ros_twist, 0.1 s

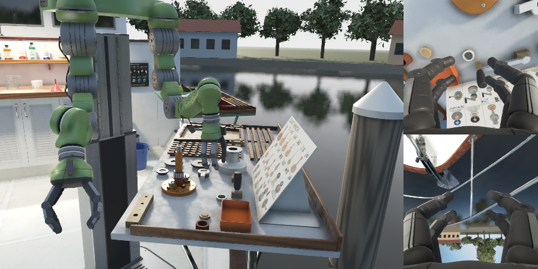R 554 -494 151, 54 -31 -79, 50 87 0, 54, tips 18 -35 146, 18 35 147, -18 35 147, -18 -35 147. L 515 52 139, 10 6 -99, -32 95 3, 53, tips 18 35 147, 18 -34 147, -18 -34 147, -18 34 146. Base. Camera 1178 -772 549, -64 72 -28, 74 67 2

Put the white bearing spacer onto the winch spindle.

right_twist: {linear: {x: 0.000, y: 0.000, z: 0.000}, angular: {x: 0.00, y: 0.00, z: 0.00}}
right_gripper: {position: 0.054}
right_thumb: {thumb_x: 0.000, thumb_y: 0.000, thumb_z: 0.000}
right_index: {index_x: 0.000, index_y: 0.000, index_z: 0.000}
right_middle: {middle_x: 0.000, middle_y: 0.000, middle_z: 0.000}
right_ring: {ring_x: 0.000, ring_y: 0.000, ring_z: 0.000}
left_twist: {linear: {x: 0.028, y: 0.008, z: -0.205}, angular: {x: -0.17, y: 0.28, z: -0.15}}
left_gripper: {position: 0.053}
left_thumb: {thumb_x: 0.000, thumb_y: 0.000, thumb_z: 0.000}
left_index: {index_x: 0.000, index_y: 0.000, index_z: 0.000}
left_middle: {middle_x: 0.000, middle_y: 0.000, middle_z: 0.000}
left_ring: {ring_x: 0.000, ring_y: 0.000, ring_z: 0.000}
cmd_vel: {linear: {x: 0.000, y: 0.000}, angular: {z: 0.00}}
